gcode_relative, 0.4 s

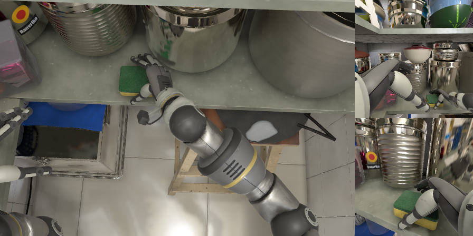R 717 161 1010, 19 67 -72, 97 0 25, 81, tips 13 -10 103, 18 89 104, 3 90 105, -11 90 102, -24 88 86. L 515 275 1244, 52 -60 -61, -85 -32 -42, 81, tips 13 10 103, 18 -89 104, 3 -89 105, -11 -90 102, -24 -88 86. Camera 402 39 1825, 27 2 -96, 5 -100 -1

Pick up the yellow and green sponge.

T1 G91 G1 X0.0 Y0.0 Z0.0 A0.0 B0.0 C0.0 S68.6
T1 M100 (thumb) 0.1 10.5 1.2
T1 M100 (index) 0.0 -9.6 1.2
T1 M100 (middle) 0.0 -10.7 0.0
T1 M100 (ring) 0.0 -10.8 0.0
T1 M100 (little) 0.1 -7.6 4.3
